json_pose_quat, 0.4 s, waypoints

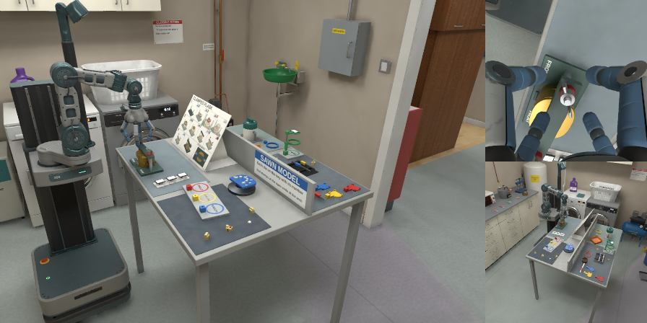R 205 369 1004, 0 -1 -100, 39 92 -1, 75, tips 0 -46 157, 46 0 157, 0 47 158, -46 0 158. Base. Camera 1819 -76 1667, -75 50 -44, 54 84 3
{"arm": {"position": [0.205, 0.369, 1.004], "rotation": [0.002, -0.199, -0.980, 0.003], "gripper": 0.075, "thumb": [0.000, -0.046, 0.157], "index": [0.046, 0.000, 0.157], "middle": [0.000, 0.047, 0.158], "ring": [-0.046, 0.000, 0.158]}, "base": [0.000, 0.000, 0.000]}

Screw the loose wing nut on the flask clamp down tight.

{"arm": {"position": [0.205, 0.370, 1.005], "rotation": [0.001, -0.145, -0.989, -0.001], "gripper": 0.074, "index": [0.047, 0.000, 0.157]}}
